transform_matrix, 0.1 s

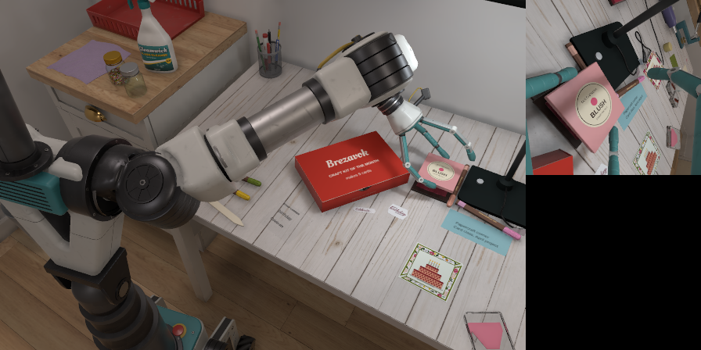R 539 -683 80, -19 -78 -60, -91 -9 40, 112, tips 0 -63 199, 52 30 199, -55 32 199. Base. Camera -281 -529 882, 62 26 -74, 32 -94 -6
matrix: 0.368 -0.911 -0.186 0.539 -0.622 -0.092 -0.777 -0.683 0.691 0.402 -0.601 0.080; gripper: 0.112; thumb: 0.000 -0.063 0.199; index: 0.052 0.030 0.199; middle: -0.055 0.032 0.199
base: 0.000 0.000 0.000

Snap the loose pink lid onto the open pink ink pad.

matrix: 0.370 -0.911 -0.184 0.541 -0.621 -0.095 -0.778 -0.679 0.691 0.402 -0.601 0.064; gripper: 0.108; thumb: 0.000 -0.061 0.199; middle: -0.052 0.029 0.199
